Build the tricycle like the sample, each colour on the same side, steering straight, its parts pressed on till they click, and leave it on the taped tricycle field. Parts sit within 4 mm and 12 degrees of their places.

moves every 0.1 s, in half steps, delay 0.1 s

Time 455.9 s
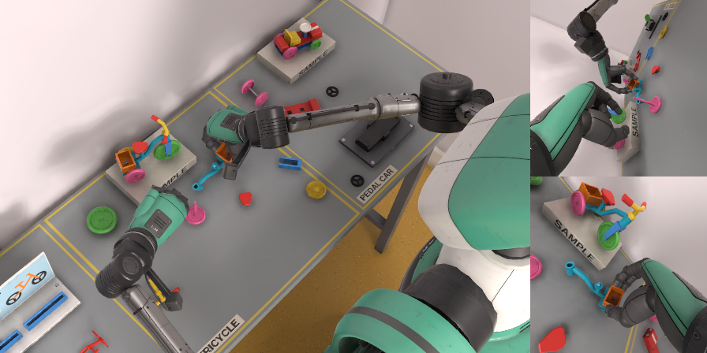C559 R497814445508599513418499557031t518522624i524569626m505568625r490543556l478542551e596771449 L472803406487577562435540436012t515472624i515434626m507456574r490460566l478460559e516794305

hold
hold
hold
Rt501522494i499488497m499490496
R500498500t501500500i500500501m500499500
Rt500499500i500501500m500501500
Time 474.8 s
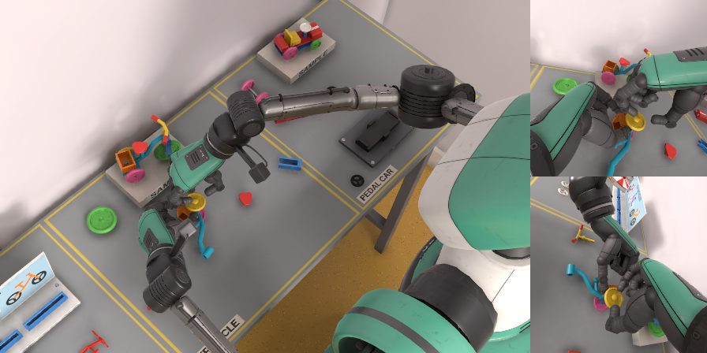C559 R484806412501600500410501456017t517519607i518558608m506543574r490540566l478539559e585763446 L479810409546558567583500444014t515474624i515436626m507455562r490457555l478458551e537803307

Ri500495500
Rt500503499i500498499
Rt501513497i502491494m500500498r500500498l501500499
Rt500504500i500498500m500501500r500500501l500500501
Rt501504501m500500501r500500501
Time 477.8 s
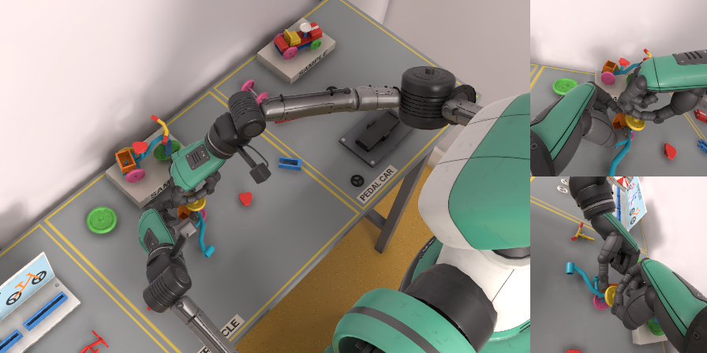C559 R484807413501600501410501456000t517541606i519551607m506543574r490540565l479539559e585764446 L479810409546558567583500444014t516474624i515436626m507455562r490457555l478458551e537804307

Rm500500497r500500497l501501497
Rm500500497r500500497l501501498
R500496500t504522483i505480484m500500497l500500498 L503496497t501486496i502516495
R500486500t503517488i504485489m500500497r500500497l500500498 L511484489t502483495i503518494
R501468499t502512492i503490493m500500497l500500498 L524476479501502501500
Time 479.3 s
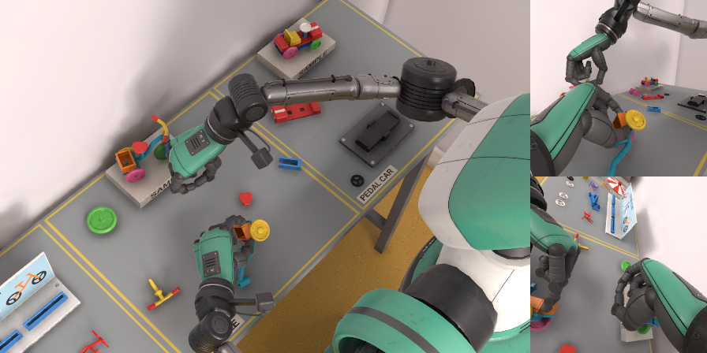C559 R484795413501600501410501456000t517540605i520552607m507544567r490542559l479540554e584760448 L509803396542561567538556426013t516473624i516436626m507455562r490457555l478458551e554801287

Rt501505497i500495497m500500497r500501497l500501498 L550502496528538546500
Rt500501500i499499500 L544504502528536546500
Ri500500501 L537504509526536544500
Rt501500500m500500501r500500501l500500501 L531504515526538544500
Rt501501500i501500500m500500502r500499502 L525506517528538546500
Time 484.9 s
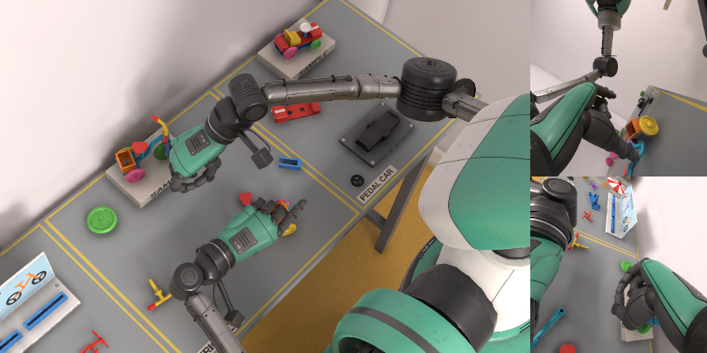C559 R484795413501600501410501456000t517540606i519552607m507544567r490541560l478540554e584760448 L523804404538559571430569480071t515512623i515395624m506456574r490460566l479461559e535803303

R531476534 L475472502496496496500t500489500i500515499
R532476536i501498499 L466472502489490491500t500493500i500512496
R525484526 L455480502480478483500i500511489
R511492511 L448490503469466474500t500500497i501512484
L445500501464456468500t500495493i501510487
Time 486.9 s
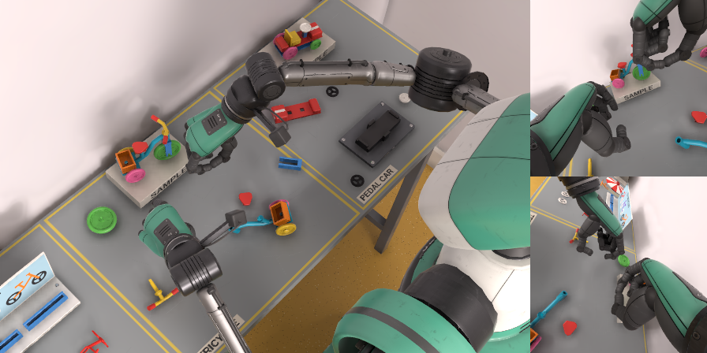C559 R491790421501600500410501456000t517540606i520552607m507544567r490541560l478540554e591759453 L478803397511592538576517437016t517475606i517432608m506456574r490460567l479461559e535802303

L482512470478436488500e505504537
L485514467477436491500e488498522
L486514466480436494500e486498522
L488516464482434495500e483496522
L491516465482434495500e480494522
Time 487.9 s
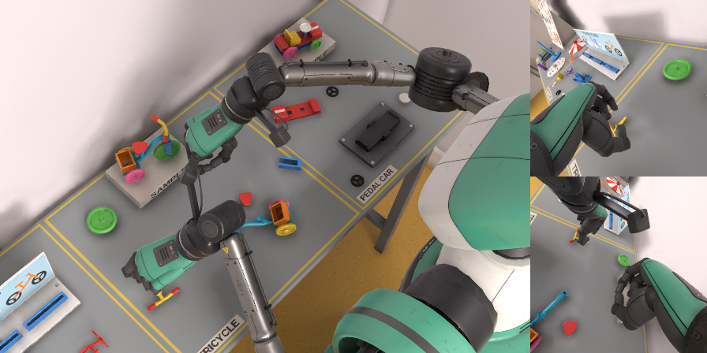C559 R491790421501600500410501456000t517540606i520552607m507544567r490541560l478540554e591759453 L469810378492599511590502544016t517475606i517431608m506456574r490460566l479461559e532802318

L509524475493474501500
L512524480
L511518489
L504510496500500500500
L500502500
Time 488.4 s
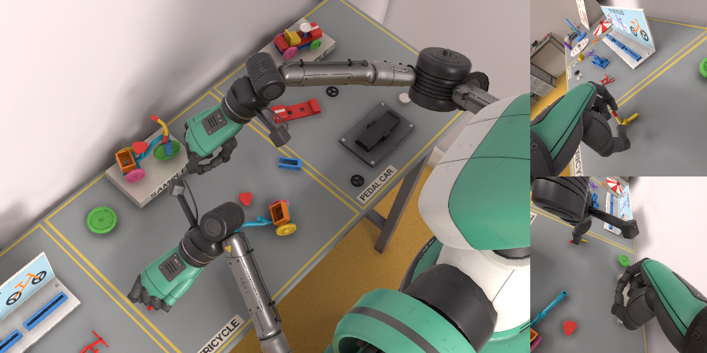C559 R491790421501600500410501456000t517540606i520552607m507544567r490541560l478540554e591759453 L470815372489599504578506563016t517475606i517431608m506456574r490460566l479461559e536803318

hold
hold
Rt501500501i500500503m500500501
Rt501491510i497513514m500500502r500500501l501500501
Rt499470519i496536519m499499504r500500502l501500502
Rt497455516i496545512m499499505r500499504l501499502
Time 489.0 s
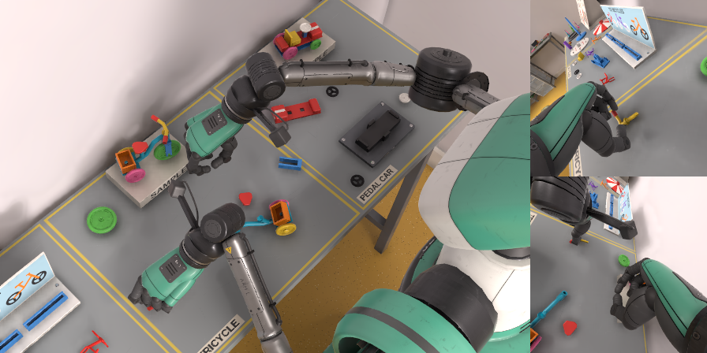C559 R491790421501600500410501456002t518535612i519560618m507544569r490541561l479540555e591759453 L470816372489599504578506563016t517475606i517431608m506456574r490460566l479461559e536803318

Rt498461507i498538501m500500505r500499505l500499504
Rr500499503
Rt500489497r499500502
Rl500500501
Rr500500501
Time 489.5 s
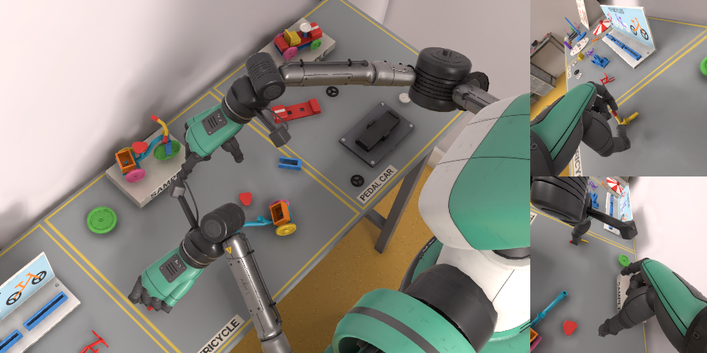C559 R491790421501600500410501456070t516490623i515605624m507544574r490540566l479539559e591759453 L470816372489599504578506563016t517475606i517431608m506456574r490460566l479461559e536803318

hold
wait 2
L501510501
L503522503
L501528501
L500528500
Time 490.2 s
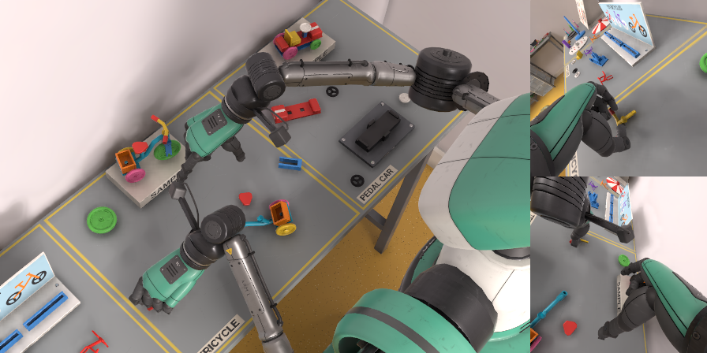C559 R491790421501600500410501456072t515487623i515605624m507544574r490540566l479539560e591759453 L471819372489599504578506563016t517475606i517431608m506456574r490460566l479461559e537803318

L500522500
L500514500
L500506500
hold
hold
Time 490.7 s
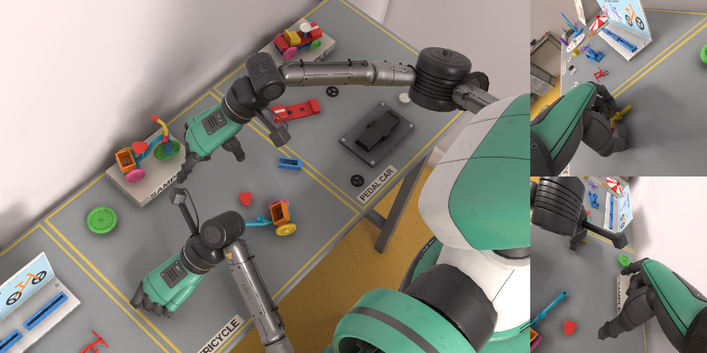C559 R491790421501600500410501456072t515487623i515605624m507544574r490540566l479539560e591759453 L470823372489599504578506563016t517475606i517431608m506456574r490460566l479461559e538804317

hold
hold
hold
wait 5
Rt500511502i500489502 L500498500500498500500t501495500i501505500
Rt500517502i500484502
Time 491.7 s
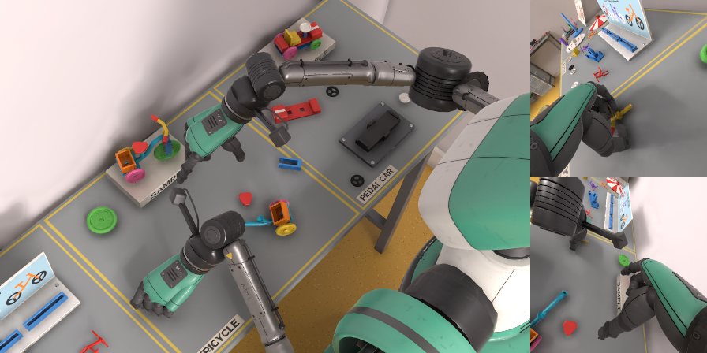C559 R491790421501600500410501456072t515488623i515605624m507544574r490540566l479539560e591759453 L470823372489599504578506563016t517474606i517432608m506456574r490460566l479461559e538804317

Rt500517501i500484501 Li500505500
Rt500512500i500489500 Lt500498500i500505500
Rt500511500i500490500 Li500505500
Rt500506500i500495500m500500499r500500499 L501500501t500498500i501505500
Ri500499500m499500500r499500500 Lt500497500i501505500
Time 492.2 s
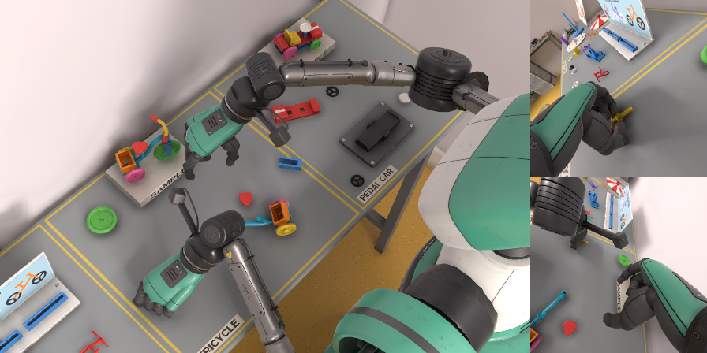C559 R491790421501600500410501456038t515510624i516582626m507544574r490540566l479539560e591759453 L470823372489599504577506563006t518469607i518440608m506456574r490460566l479461559e538804317

R504500501500498500500i500499500 L500498500t500496500i501505500
R518506507503490506500t500505500i500494500m500500499r500500499l500500499 L500488500t500501499i500501499
R535512516507480510500t500501500i500498500m501500500r501500500l501500500 L500478500500502500500t500498498i500503498m500500499r500500499l500499499
R563524528512464519500t500503500i500497500 L503470506494508503500t501495497i501504497m500500497r500500497l500500498e483496500
R584532538518452524500t500499500i500502500m500500501r500500501l500500501 L508468511489518505500i501505497l501500497e479496493
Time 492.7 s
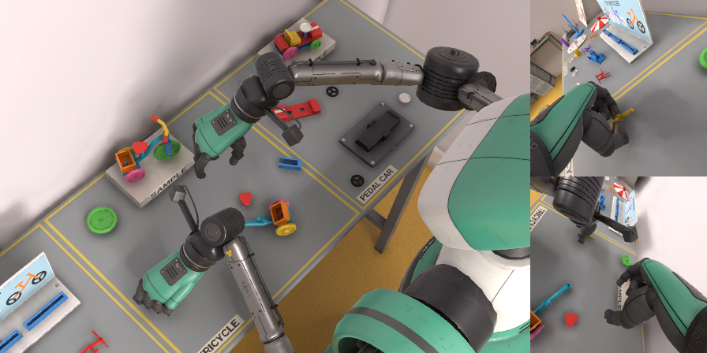C559 R495792423496600504415498448032t515514624i516579626m507544574r490540566l479539559e595761455 L470820372489599504578506562003t518468606i518443608m506456574r490460565l479461559e538804318

R596538544519446526500 L515476521480534511500t500494498i501507497m500500497r500500497l501499497e479496484
R596536544518444527500 L522484531473546515500m500500497r500500497l501499497e485496476
R596538544518444527500 L525492534469554517500m500500497r500500497e500500477
R596538544519444526500 L525494534469558517500t501494497m500500497r500500497l500500498e516504482
R596540544519444526500 L528494534467558518500e519506479
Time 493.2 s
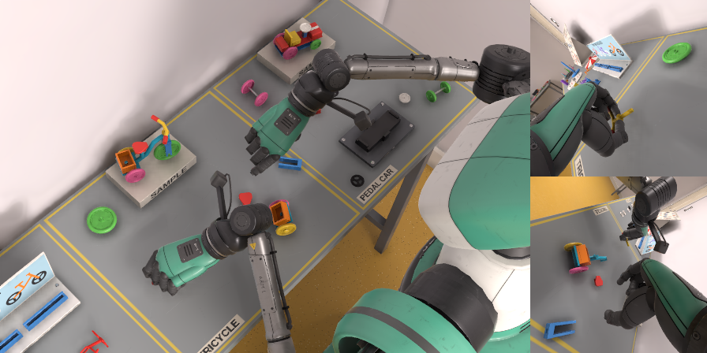C559 R518801434468594511450493414033t515514624i516580626m506544575r490540566l478539560e623765461 L475815379476597489593526527002t517467607i519443608m506456569r490460561l479460555e534803314

R591540545518446524500 L528492534467558518500m500500497r500499497l500500498
R574536539515454521500 L525492534467558518500
R553532529511466517500 L524494533467558518500m500500497r500499498l500499498
R525528515506482509500 L524494533469558517500
R506524506 L525494531469556517500
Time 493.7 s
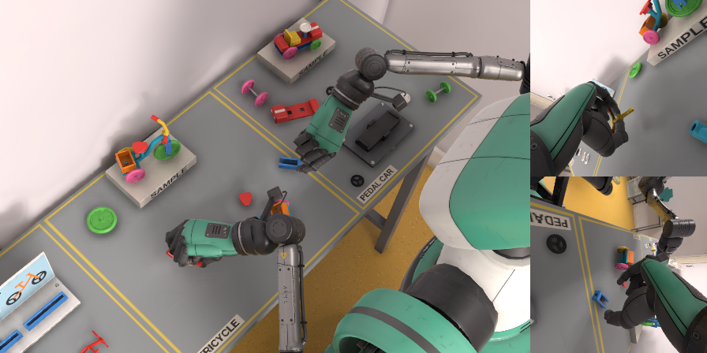C559 R536810443446584506487499401033t515514624i516580626m506544575r490540566l478539560e644763461 L481813387452586480586541469002t518466606i518443608m506456565r490459557l478460552e533802307

R496514501501498499500 L525494531469556517500m500499498r500499499l500499499
R499506501 L525494531469558517500
L524492530469558517500e455474468
L525492529467558518500r499499499
L525494529467558518500
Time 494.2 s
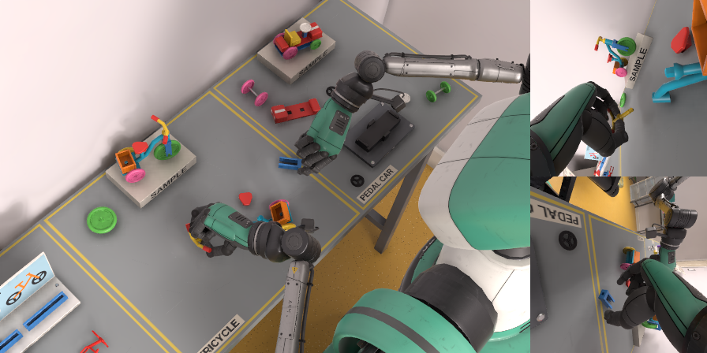C559 R536813443446584506489500401033t515514624i516580626m506544575r490540566l478539560e644764460 L486811395431571487551535422002t518466606i518443608m506455562r490458556l478458551e524798299

L524494530469556517500
L521496524476548512500
L518500519481536510500
L517506512489520505500
L513510507
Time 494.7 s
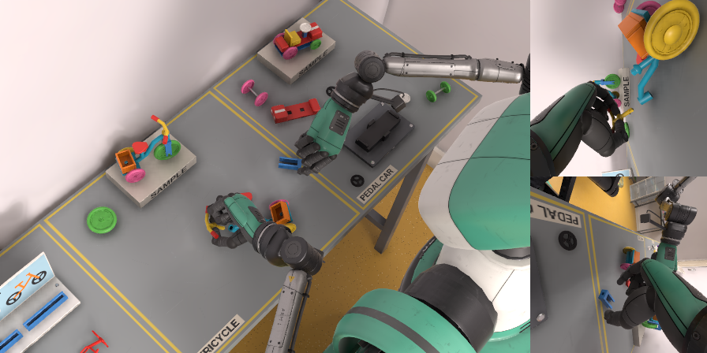C559 R536813443447584506489500401033t515514624i516580626m506544575r490540566l478539560e644764460 L492810402420560502511518402002t518466606i518443608m506455562r490457556l478458551e515791295

L508508503
L503504500501500499500
hold
hold
L503498503497498506500
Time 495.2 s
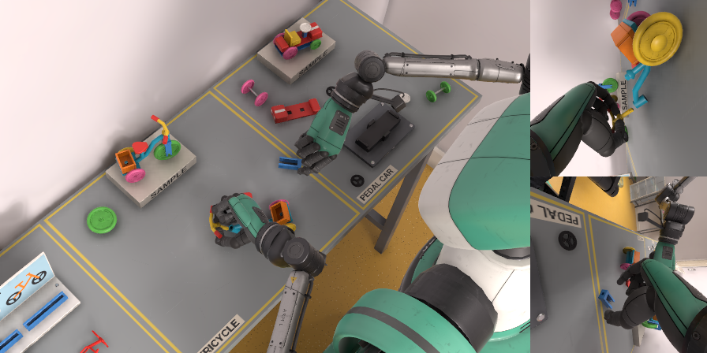C559 R536813443447584506489500401033t515514624i516580626m506544575r490540566l478539560e644764460 L493811403420560503509518402002t518466606i518443608m506455562r490457556l478458551e515791295

L507498507497496511500
L508502506497496508500
L508506503499498504500
L510510502
L511512503
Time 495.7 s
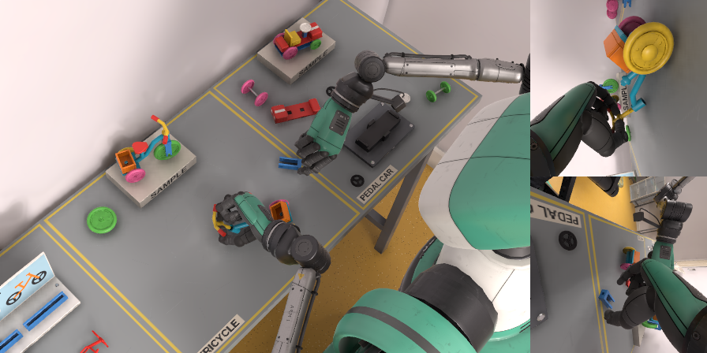C559 R536813443447584506489500401033t515514624i516580626m506544575r490540566l478539560e644764460 L495812404417556500510516402002t518466606i518443608m506455562r490457556l478458551e517793297

L511512503
L511512503
L513514502
L511512503
L508510503
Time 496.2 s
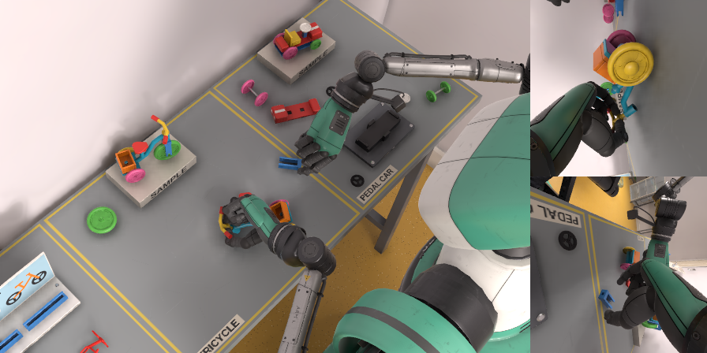C559 R536813443447584506489500401033t515514624i516580626m506544575r490540566l478539560e644764460 L498815404417556500510516402002t518466606i518443608m506455562r490457556l478458551e519795298

L504504501
L503502500
Le494498503
hold
hold
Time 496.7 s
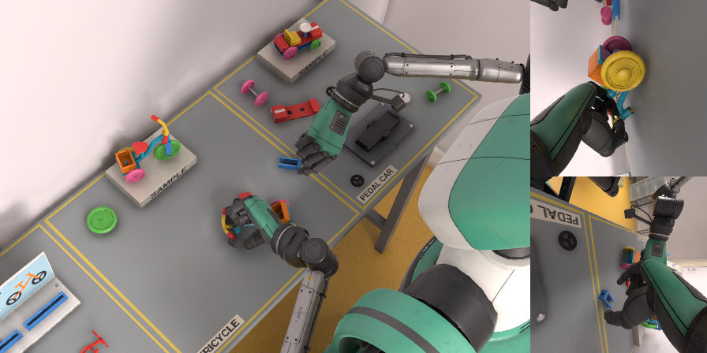C559 R536813443447584506489500401033t515514624i516580626m506544575r490540566l478539560e644764460 L499817405417555500510516402002t518466606i518443608m506455562r490457556l478458551e519795299

Lt500496498i501505498
Lt500499499i500502499
Lt500501500i500499500
Lt500502500
Lt500502500i500499499
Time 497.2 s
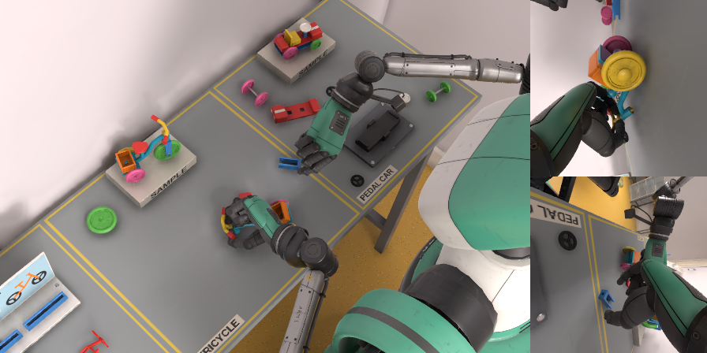C559 R536813443447584506489500401033t515514624i516580626m506544575r490540566l478539560e644764460 L499816405417556500510516402004t518467606i518442608m506455562r490457556l478458551e519795299

Lt500503500i500498499
Lt500506501i499493499m500501502r500501501l500501501
Lt499509500i499489500m500501506r501503503
Lt499505500r500502506l500501504
Lm500500506r500501504l501502505
